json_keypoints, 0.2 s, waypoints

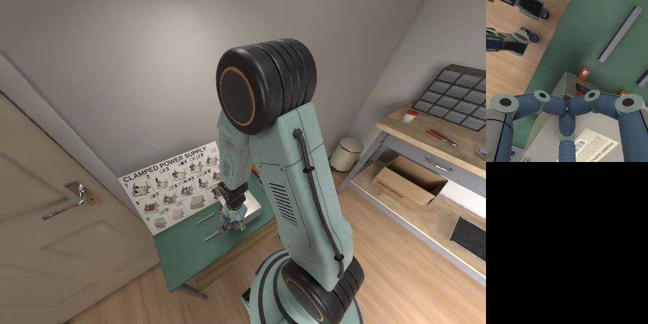R 290 26 91, -1 0 -100, 100 0 -1, 3, tips 0 -9 132, 8 5 132, -9 5 132. Base. Camera 34 164 769, 56 -39 -73, -57 -82 0
{"arm": {"points": [291.3, 25.6, 211.2, 278.5, 25.9, 91.3, 301.8, 25.8, 91.1], "thumb": [0.0, -9.4, 131.7], "index": [8.2, 5.0, 131.6], "middle": [-8.5, 5.2, 131.7]}, "base": [0.0, 0.0, 0.000]}

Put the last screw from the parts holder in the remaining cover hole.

{"arm": {"points": [291.4, 25.7, 210.2, 277.3, 25.9, 90.3, 303.0, 25.8, 90.1], "thumb": [0.0, -11.4, 131.7], "index": [10.2, 6.0, 131.6], "middle": [-10.5, 6.2, 131.7]}}
